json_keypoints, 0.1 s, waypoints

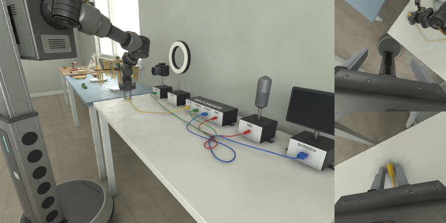R 553 -59 15, 14 20 -97, 80 -60 -1, 27. L 381 73 482, 0 0 -100, 0 -100 0, 110. Base. Camera -428 -1022 392, 79 50 -34, 53 -85 -1
{"right": {"points": [535.5, -82.6, 131.3, 533.6, -44.5, 15.1, 571.5, -72.9, 14.8]}, "left": {"points": [380.7, 73.0, 602.2, 380.6, 8.1, 482.2, 380.6, 138.1, 482.3]}, "base": [0.0, 0.0, 0.000]}

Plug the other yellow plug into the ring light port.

{"right": {"points": [534.6, -81.1, 131.8, 544.1, -52.2, 15.3, 560.4, -64.6, 15.3]}, "left": {"points": [380.1, 72.9, 602.2, 380.0, 7.9, 482.1, 380.0, 137.9, 482.2]}, "base": [-0.1, 0.0, 0.000]}
